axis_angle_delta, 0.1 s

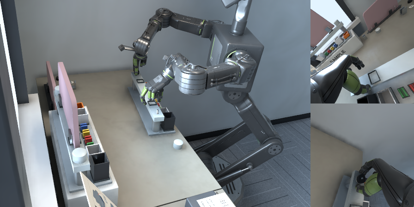R 475 -165 127, 0 -1 -100, 3 -100 1, 36, tips 15 21 124, 23 72 126, 7 73 125, -10 40 65, -22 40 58. L 398 153 139, -1 0 -100, -94 -33 1, 58, tips 15 -10 125, 23 -83 126, 6 -83 126, -10 -40 66, -22 -39 59. Base. Camera 508 1351 879, -9 -84 -53, -99 4 10

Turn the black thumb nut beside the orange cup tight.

right position: -0.1 0.0 0.1; rotation: 0.00 0.00 1.00 24.1; gripper: 3.5; thumb: 0.0 0.1 0.0; index: 0.0 0.0 0.0; middle: 0.0 0.0 0.0; ring: 0.0 0.0 0.1; little: 0.0 0.0 0.1
left position: 0.0 0.0 0.0; gripper: 5.8; thumb: 0.0 0.0 0.0; index: 0.0 -0.1 0.0; middle: 0.0 0.0 0.0; little: 0.0 0.0 0.0
base: 0.0 0.0 0.0
